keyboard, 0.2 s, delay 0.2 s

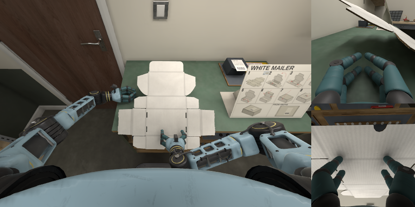R 88 608 180, 1 71 71, -100 0 2, 91, tips 19 -53 131, 19 53 131, -19 53 131, -19 -53 131. L -139 588 441, 93 22 31, 32 0 -95, 5, tips 19 10 131, 19 -11 131, -19 -11 131, -19 11 131. Base. Head 0 58. Camera 1471, 0 85 53, 100 0 0

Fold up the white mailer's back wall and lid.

R> x2 L> d28 e1 x1
